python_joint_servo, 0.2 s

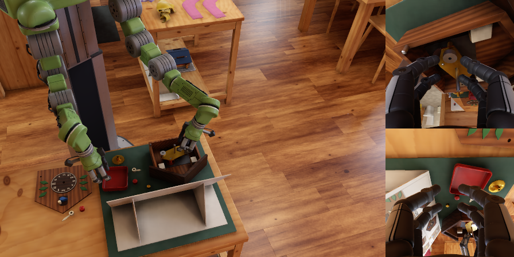R joints 23 -17 78 56 134 150 -48, 490 -303 142, 14 21 -97, -86 51 -1, 28, tips 19 -22 147, 18 22 147, -18 22 147, -18 -22 147. L joints -8 34 35 26 143 141 -94, 572 54 81, -30 -24 -92, 63 -78 0, 33, tips 18 24 146, 18 -25 147, -18 -24 147, -18 24 147. Torso joints 685. Base. Camera 1288 -716 1277, -45 53 -72, 74 68 3
right.servo_j([0.400, -0.294, 1.361, 0.977, 2.337, 2.613, -0.829])
right.gripper.move(0.028)
right.move_thumb(0.019, -0.022, 0.147)
right.move_index(0.018, 0.022, 0.147)
right.move_middle(-0.018, 0.022, 0.147)
right.move_ring(-0.018, -0.022, 0.147)
left.servo_j([-0.144, 0.593, 0.613, 0.446, 2.487, 2.469, -1.643])
left.gripper.move(0.033)
left.move_thumb(0.018, 0.024, 0.146)
left.move_index(0.018, -0.025, 0.147)
left.move_middle(-0.018, -0.024, 0.147)
left.move_ring(-0.018, 0.024, 0.147)
torso.move(0.685)
base.move(0.000, 0.000, 0.000)

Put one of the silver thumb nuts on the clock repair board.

right.servo_j([0.398, -0.293, 1.364, 0.974, 2.335, 2.615, -0.830])
right.move_thumb(0.018, -0.022, 0.147)
left.servo_j([-0.144, 0.595, 0.611, 0.446, 2.488, 2.468, -1.643])
